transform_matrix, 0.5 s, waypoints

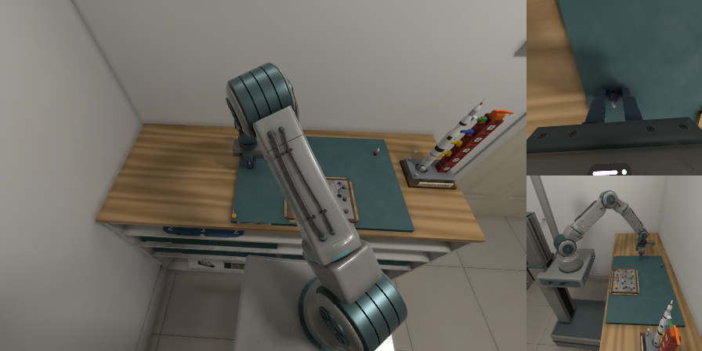R 546 266 33, 0 0 -100, 0 -100 0, 24. Base. Camera -5 158 756, 57 6 -82, 10 -99 0
matrix: 1.000 0.001 -0.003 0.546 0.001 -1.000 0.003 0.266 -0.003 -0.003 -1.000 0.033; gripper: 0.024
base: 0.000 0.000 0.000

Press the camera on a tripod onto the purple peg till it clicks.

matrix: 1.000 0.004 -0.008 0.546 0.004 -1.000 0.006 0.266 -0.008 -0.006 -1.000 0.033; gripper: 0.000
base: 0.000 0.000 -0.001
